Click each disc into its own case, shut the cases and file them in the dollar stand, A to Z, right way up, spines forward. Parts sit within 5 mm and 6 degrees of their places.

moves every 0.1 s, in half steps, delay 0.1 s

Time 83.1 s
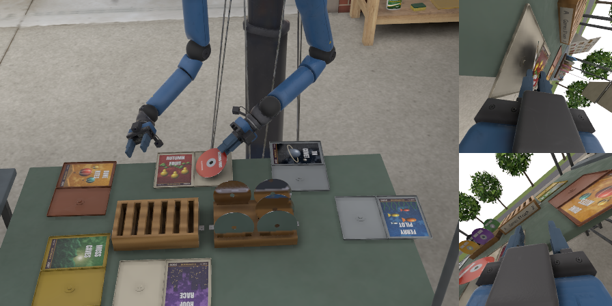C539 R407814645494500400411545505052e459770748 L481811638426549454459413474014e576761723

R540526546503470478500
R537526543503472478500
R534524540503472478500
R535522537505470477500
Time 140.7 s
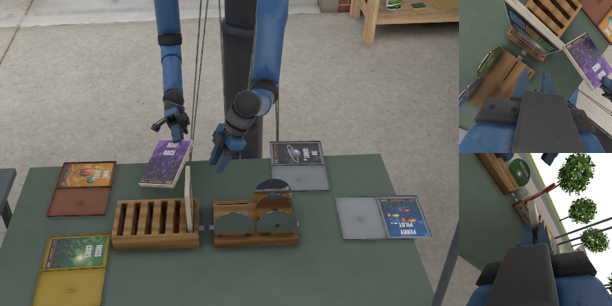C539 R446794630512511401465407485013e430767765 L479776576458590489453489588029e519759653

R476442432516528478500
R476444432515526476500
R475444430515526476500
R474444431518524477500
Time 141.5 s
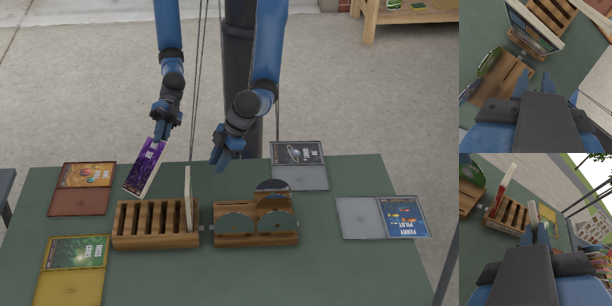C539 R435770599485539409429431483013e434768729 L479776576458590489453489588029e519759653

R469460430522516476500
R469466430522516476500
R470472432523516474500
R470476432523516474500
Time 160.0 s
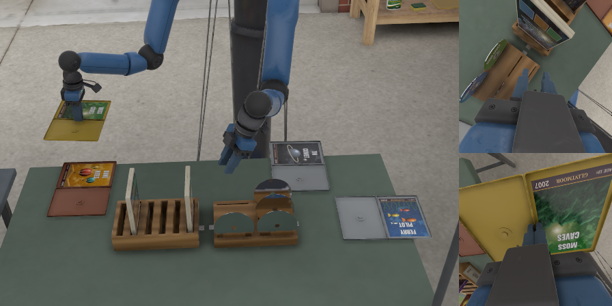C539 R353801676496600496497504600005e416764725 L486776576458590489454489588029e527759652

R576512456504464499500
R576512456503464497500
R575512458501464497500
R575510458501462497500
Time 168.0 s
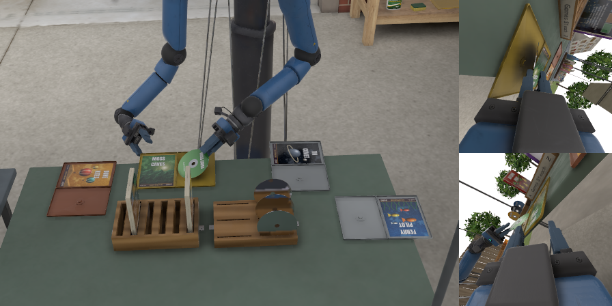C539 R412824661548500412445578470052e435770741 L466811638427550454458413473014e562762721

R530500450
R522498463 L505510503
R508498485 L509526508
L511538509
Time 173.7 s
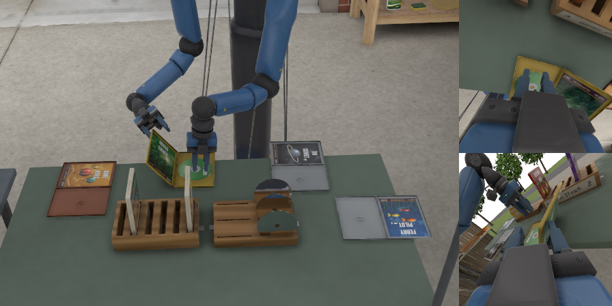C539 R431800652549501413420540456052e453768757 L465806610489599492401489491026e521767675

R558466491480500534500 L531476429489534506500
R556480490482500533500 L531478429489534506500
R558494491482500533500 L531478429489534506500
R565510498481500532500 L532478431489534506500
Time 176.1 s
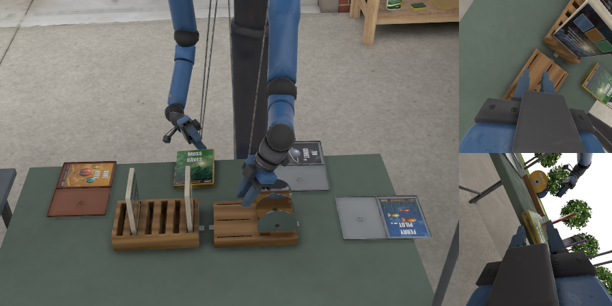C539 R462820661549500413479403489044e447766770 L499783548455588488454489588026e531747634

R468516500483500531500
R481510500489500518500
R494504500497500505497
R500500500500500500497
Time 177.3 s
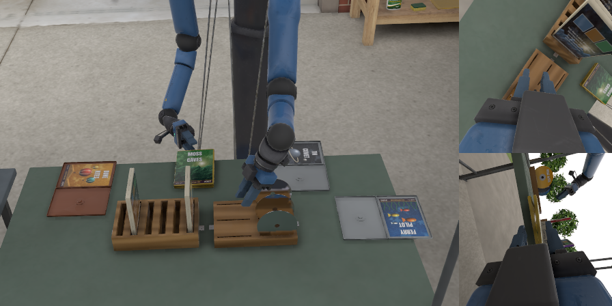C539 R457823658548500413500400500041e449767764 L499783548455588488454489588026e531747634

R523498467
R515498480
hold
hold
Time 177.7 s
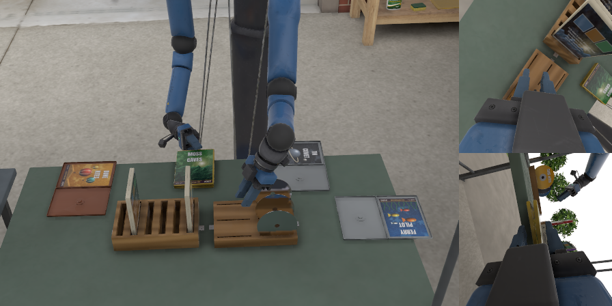C539 R461823653548500412500400500041e444768761 L499783548455589488454489588026e531747634

R499500503500500500460
hold
R500500500
hold
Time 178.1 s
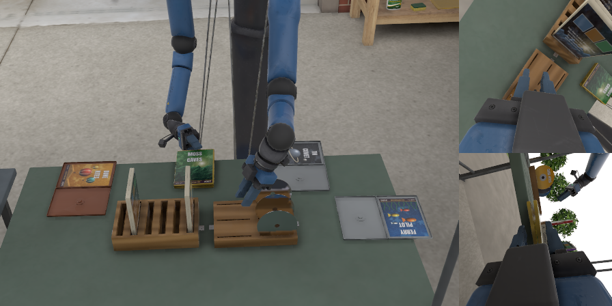C539 R461823653548500412500400500040e445768761 L499783548455588488454489588026e531747634

hold
hold
hold
hold
R496472495503506495500
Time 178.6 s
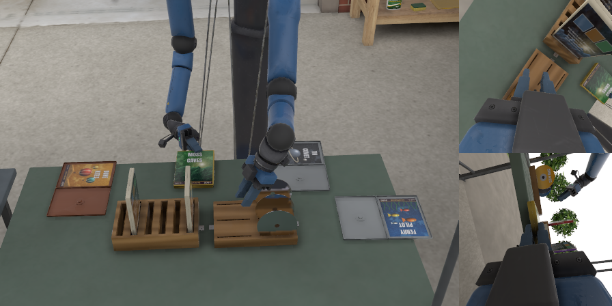C539 R461824653548500412500400500013e444768761 L499783548455589488454489588026e531747634

R494448489505512490500
R492442482510520486500
R487444473513524481500
R483448468514526479500
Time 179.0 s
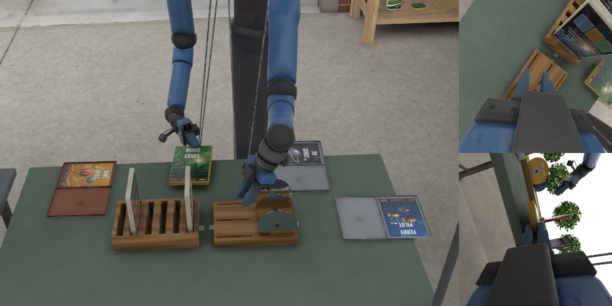C539 R460815650540502408493400495013e444767768 L499783548455588488454489588026e531747634

R480452465517526480500
R479454463517526480500
R479454463517524480500
R480456465517524480500
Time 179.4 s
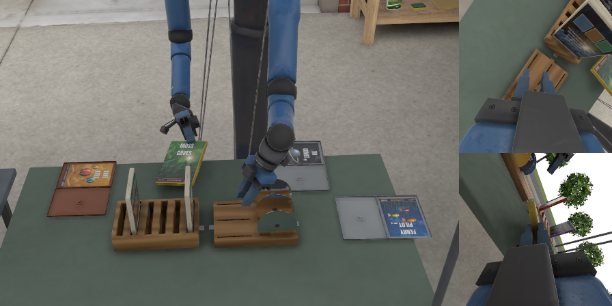C539 R456804643522509403476404485013e440765772 L499783548455588488454489588026e531747634

R480456465517524480500
R480458465518524477500
R480458465518524479500
R481460466517524480500
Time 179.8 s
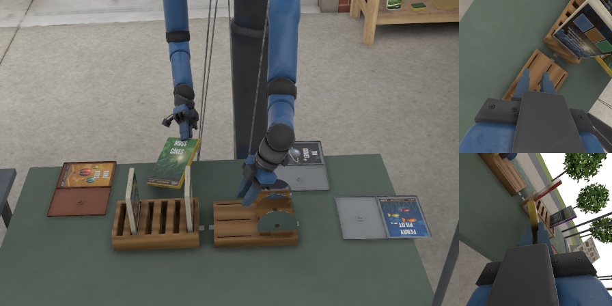C539 R452795635507521402457412479013e438766770 L499783548455588488454489588026e531747634

R482462470517526480500
R480462471518524479500
R480462471518522479500
R478462471518522477500
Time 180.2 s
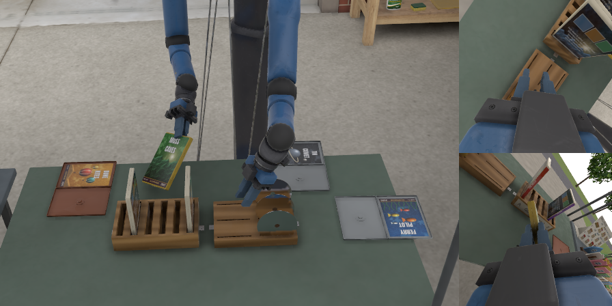C539 R448787628493534406440424477013e438768762 L499783548455589488454489588026e531747634

R476462472520522477500
R474464471520520477500
R473464469520518479500
R471464470522518478500
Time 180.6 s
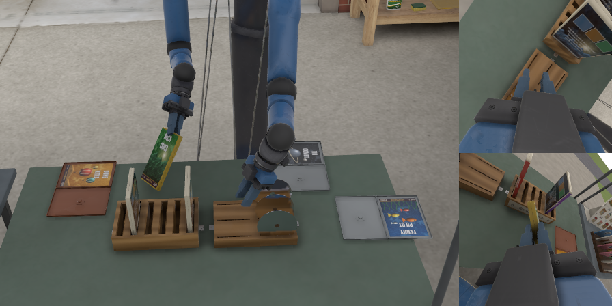C539 R443779621486550414423440477013e441770748 L499783548455589488454489588026e531747634

R470466468522518476500
R470466466521518474500
R470466466522518476500
R470466466522516476500
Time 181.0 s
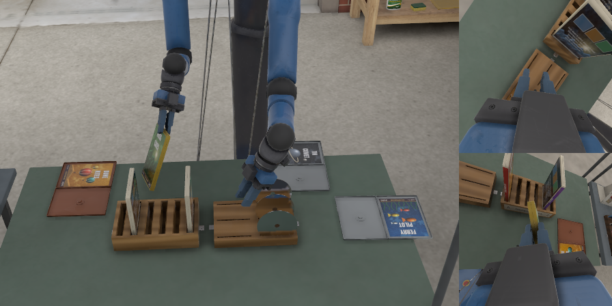C539 R436771614486566426411459480013e442768729 L499783548455589488454489588026e531747634

R471468463520516477500
R472468461519516475500
R476468459521516474500
R480470458521516474500
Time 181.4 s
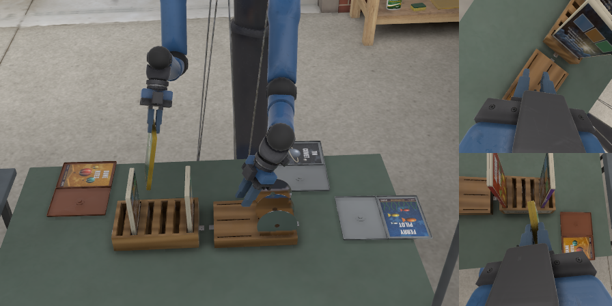C539 R430764606492579439403480487013e439762708 L499783548455589488454489588026e531747634

R482474453520514477500
R489482436515510482500
R498490418508506491500
R504494404503502497500
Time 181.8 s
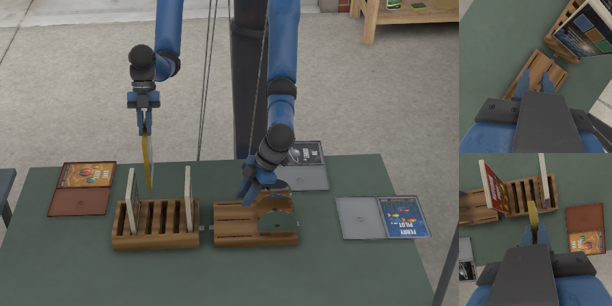C539 R426759594501588452400498495013e434751689 L499783548455589488454489588026e531747634

R505498395
R505498393498500501500
R506498397
R505498414
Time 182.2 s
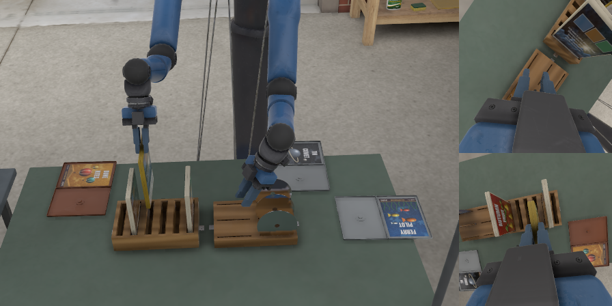C539 R427759572502589454400500497013e434735673 L499783548455589488454489588026e531747634

R502498436
R501498466
hold
hold
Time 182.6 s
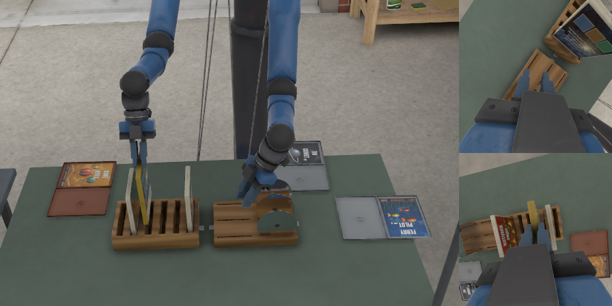C539 R427759558502589454400500497013e434720663 L499784548455589488454489588026e531747634

hold
hold
hold
R502512499
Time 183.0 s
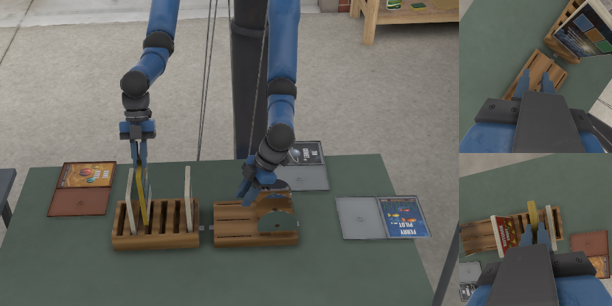C539 R427759558502589454400500496013e434720664 L499783548455589488454489588026e531747634

R503522501498500501500
R503526501
R502528499497500499500
R503540501
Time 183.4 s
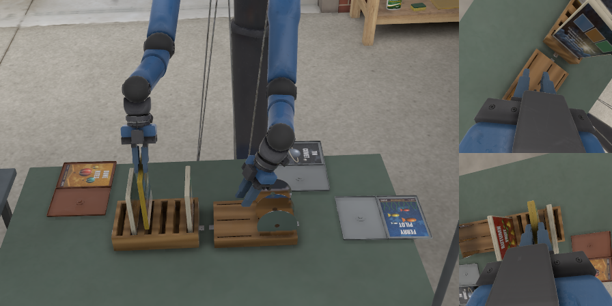C539 R428764558501588453400500496013e434722664 L499783548455589488454489588026e531747634

R501552502
R500558500
R500552500
R501530502
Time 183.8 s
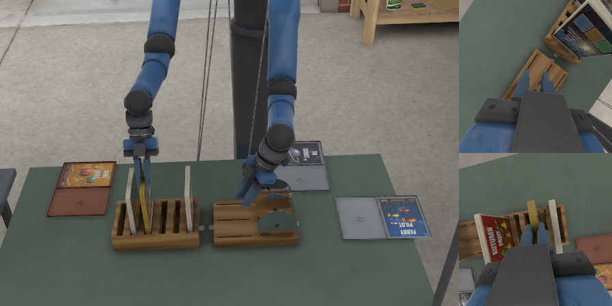C539 R428775558502588452400500496013e434723665 L499783548455589488454489588026e531747634

R501508502
hold
hold
R500502500500500500514
hold
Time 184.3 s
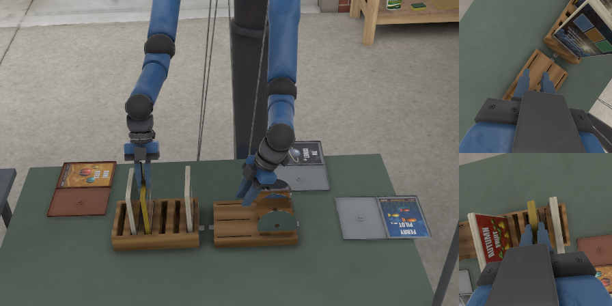C539 R428778558502588452400500496013e434723665 L499783548455588488454489588026e531747634

hold
hold
hold
hold
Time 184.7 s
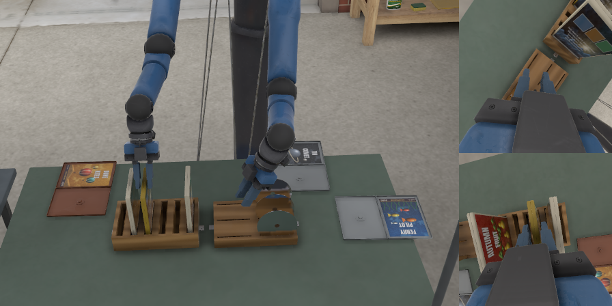C539 R428778558502588452400500496027e434723665 L499783548455588488454489588026e531747634

R501494502
R500476513
R499456521
R499444521
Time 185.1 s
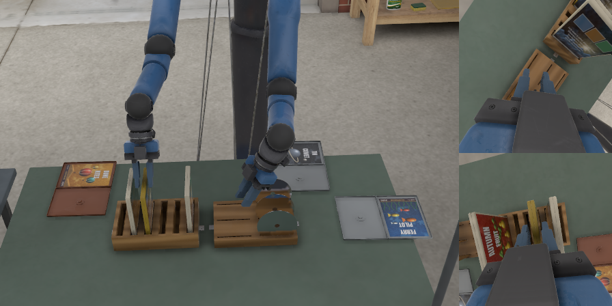C539 R428776559502588452400500496027e434725666 L499783548455589488454489588026e531747634

R499442515
R500462506
hold
hold
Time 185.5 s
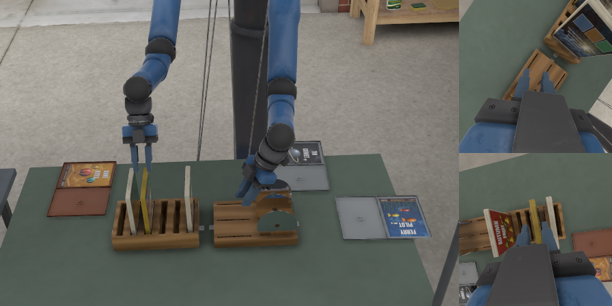C539 R428765562502588452400500496027e434728668 L499783548455588488454489588026e531747634

R500500500
B500501500
B497504499
B491509499
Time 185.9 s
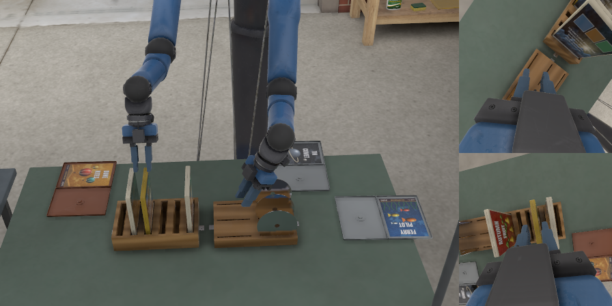C539 R428765562502588452400500496027e434728668 L499783548455589488454489588026e532747633

B485515500
B480521500
B475526500
B470530499
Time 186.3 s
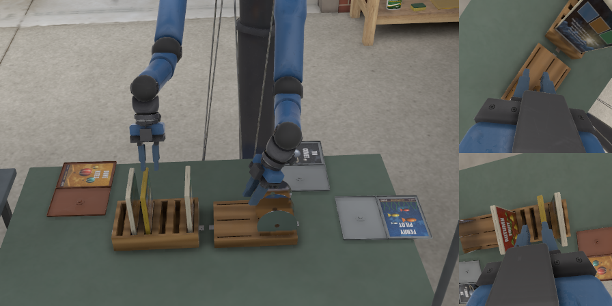C539 R435766564502588452400500497027e442728670 L506784550455589488455489588026e539747636

B467533499
B466535499
B466536499
B467535499
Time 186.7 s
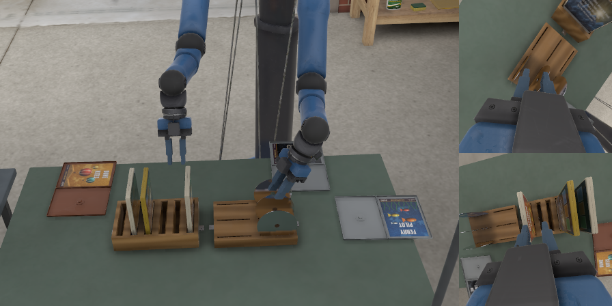C539 R454765570502588452400500497027e461728676 L525783556455589488455489588026e558747641

B468533499
B470531500
B474527500
B478523500
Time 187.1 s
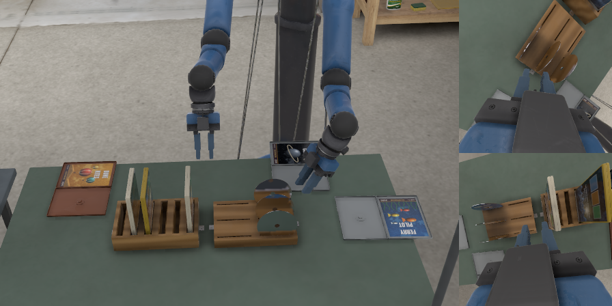C539 R474765576501588452400500497027e481728682 L545783561455588488455489589026e578747647

B483517499
B489511499
B496505500
hold
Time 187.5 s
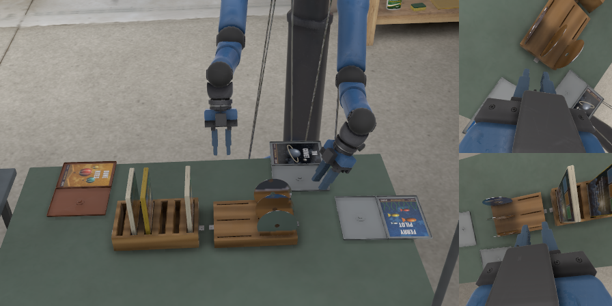C539 R485765579501588452400500497027e491728685 L556783565455588488455489589026e589747650

hold
hold
hold
hold
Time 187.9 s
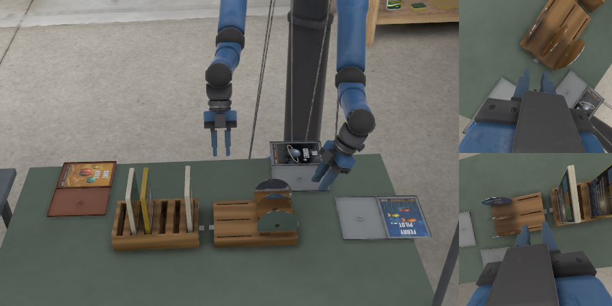C539 R484766578502588452400500497027e492728685 L555784564455589488455489589026e589747650

hold
hold
hold
hold
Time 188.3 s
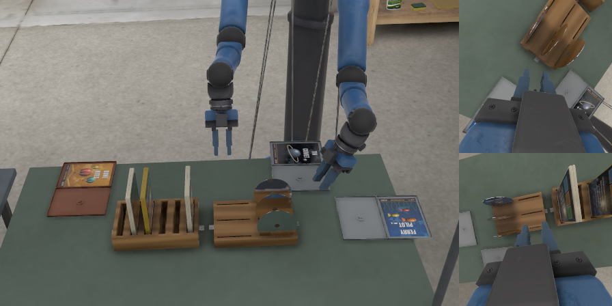C539 R485765579501588452400500497027e492728685 L556783565455588488455489589026e589747650

R520516516505514496500
R544534531508528493500
R555540536509534490500
R553540539509534490500
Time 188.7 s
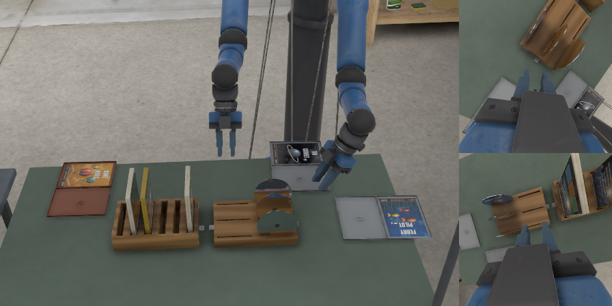C539 R489769582499589455400503507027e495731687 L555783564455589488455489589026e589747650

R551540540510534492500
R550540542512534492497
R552540542509534490500
R553540543509534490500
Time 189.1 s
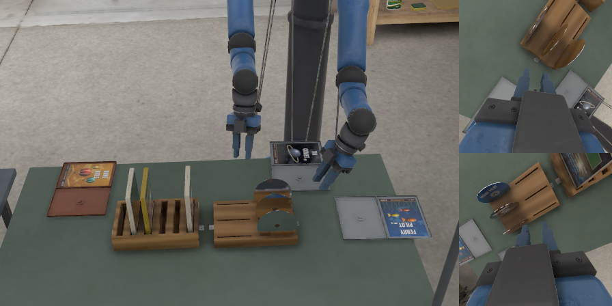C539 R501778590494593463406508534027e502737691 L556783564455589488455489589026e589747650

R553538545510534492500
R554538547510534492500
R554538547509534490500
R552538548509534490500
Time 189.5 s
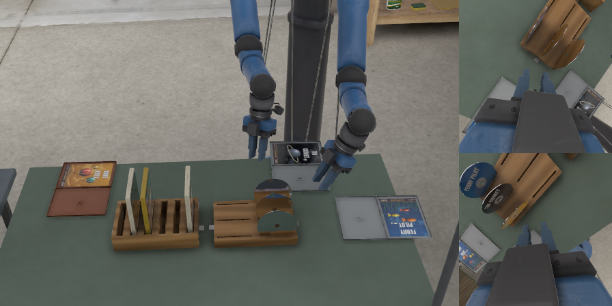C539 R513787600492596472419510557024e508741696 L556783564455589488455489589026e589747650

R552538548510534492500
R553538550508534493500
R553536550508534491497
R553536550509534490500
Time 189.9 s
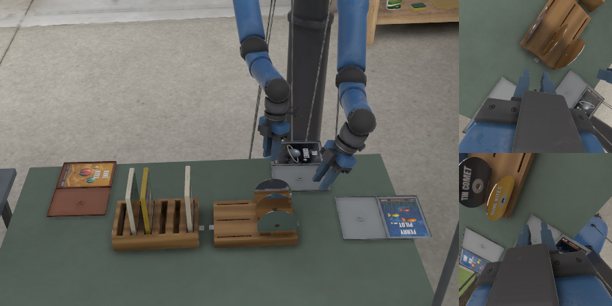C539 R524795611491598480437510577024e512745700 L556783564455589488455489589026e589747650

R553536550510534492500
R551538550510534492500
R550538548508534493500
R548538549508534493500
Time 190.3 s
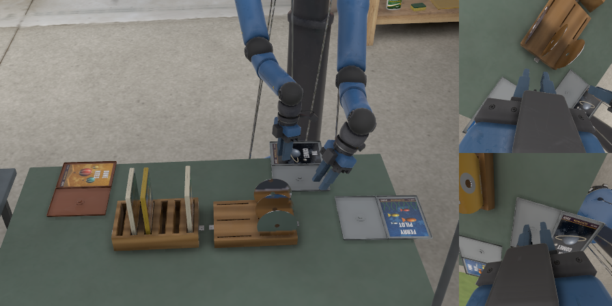C539 R536803622493599489460507591021e516748705 L556783564455589488455489589026e589747650

R544540549508534493500
R539540542508534491500
R534544537508534491500
R524544532506532494500
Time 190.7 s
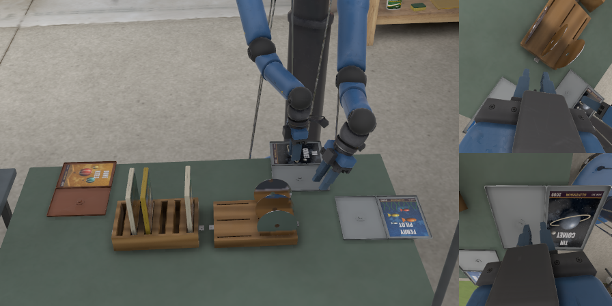C539 R546812632497600497485503599021e519751709 L556783564455588488455489589026e589747650

R512526517505520496500
R504508505
R502498499
hold
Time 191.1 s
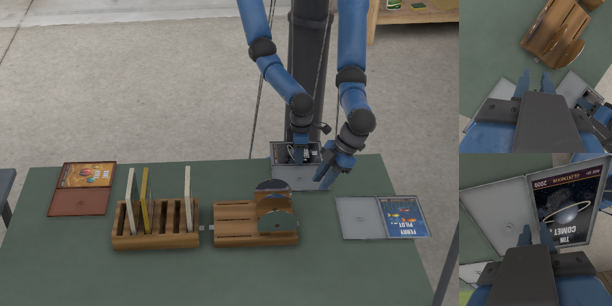C539 R549818636500600501501499600021e520751710 L556783564455589488455489589026e589747650

hold
hold
R500510500
R501522502498500501500
R501528502497498499500
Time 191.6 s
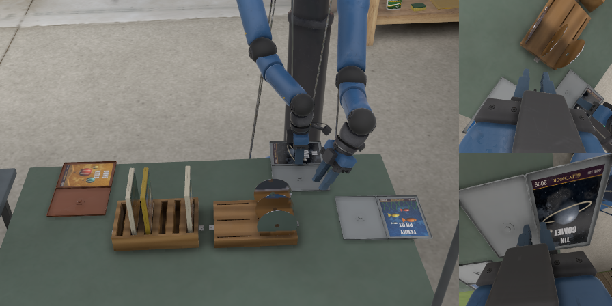C539 R549820636500600500501500600021e520751710 L556783564455588488455489589026e589747650

R499526503
R499516503
R500504500
hold
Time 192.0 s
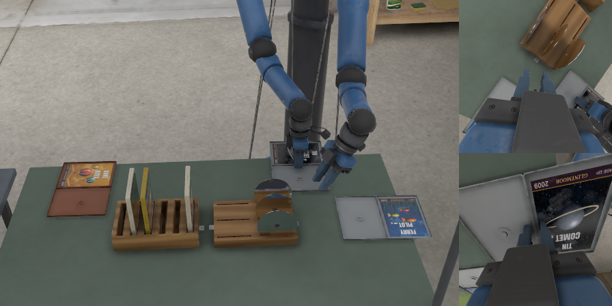C539 R549825637500600500500500600021e520751710 L556783564455589488455489589026e589747650

R500498500500500500479
hold
hold
hold
hold
